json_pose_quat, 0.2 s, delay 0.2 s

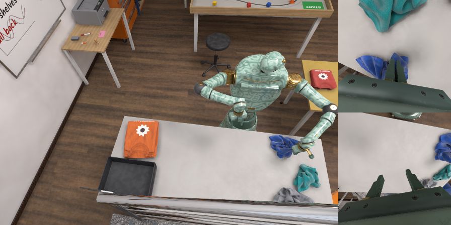R 439 -157 343, 21 8 -97, -33 94 0, 60. L 515 310 131, -1 1 -100, 33 -94 -1, 4. Base. Camera 1248 -392 1766, -51 -16 -85, -16 98 -9
{"right": {"position": [0.439, -0.157, 0.343], "rotation": [0.111, -0.168, 0.979, 0.020], "gripper": 0.060}, "left": {"position": [0.515, 0.310, 0.131], "rotation": [0.004, -0.986, -0.166, 0.005], "gripper": 0.004}, "base": [0.000, 0.000, 0.000]}

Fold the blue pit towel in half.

{"right": {"position": [0.441, -0.161, 0.338], "rotation": [0.132, -0.199, 0.970, 0.038], "gripper": 0.050}, "left": {"position": [0.513, 0.298, 0.170], "rotation": [0.007, -0.989, -0.146, -0.020], "gripper": 0.006}}
